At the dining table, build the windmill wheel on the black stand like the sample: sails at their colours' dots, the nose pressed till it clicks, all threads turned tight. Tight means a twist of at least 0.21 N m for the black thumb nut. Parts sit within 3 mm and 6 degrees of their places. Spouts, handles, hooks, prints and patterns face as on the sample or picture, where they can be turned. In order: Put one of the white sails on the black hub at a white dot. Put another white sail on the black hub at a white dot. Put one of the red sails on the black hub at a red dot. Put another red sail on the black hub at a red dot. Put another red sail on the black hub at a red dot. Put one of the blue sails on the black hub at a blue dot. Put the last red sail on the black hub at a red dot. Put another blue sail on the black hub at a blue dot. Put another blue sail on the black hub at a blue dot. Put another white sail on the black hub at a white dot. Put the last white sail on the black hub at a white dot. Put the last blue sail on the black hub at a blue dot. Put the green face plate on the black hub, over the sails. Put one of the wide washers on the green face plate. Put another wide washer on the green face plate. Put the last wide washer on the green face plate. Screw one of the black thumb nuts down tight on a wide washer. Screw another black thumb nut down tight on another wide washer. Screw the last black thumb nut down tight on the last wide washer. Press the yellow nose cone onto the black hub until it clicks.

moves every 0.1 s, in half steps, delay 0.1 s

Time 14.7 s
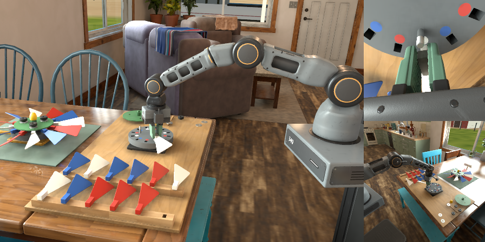C521 R483639553500600500595500532013e557552534

R500514500
R500514500
R500516500
R500518500
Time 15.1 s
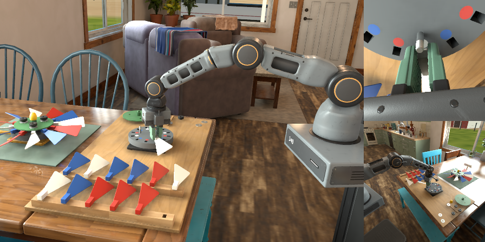C521 R483640553500600500595500532013e557553534

R500514500
hold
hold
R500500500
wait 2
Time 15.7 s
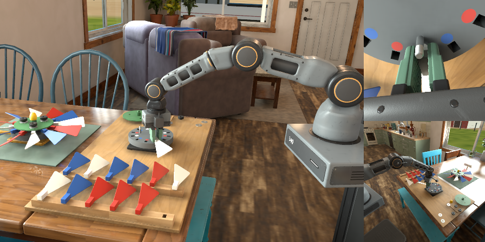C521 R483642553500600500595500532013e557554534

hold
R500500500500500500510
R500500500500500500507
hold
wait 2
